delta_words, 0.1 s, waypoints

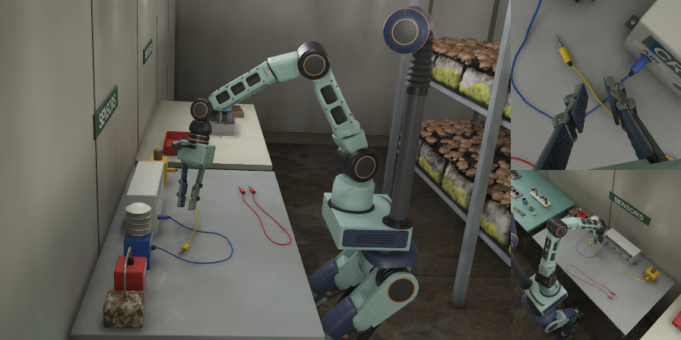R -165 687 1657, -13 97 -22, -87 0 49, 28. Base. Camera 802, 2 33 94, 100 -6 0

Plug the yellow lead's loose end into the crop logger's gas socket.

R right 10 down 17 near 60 ccw 7 B500500500
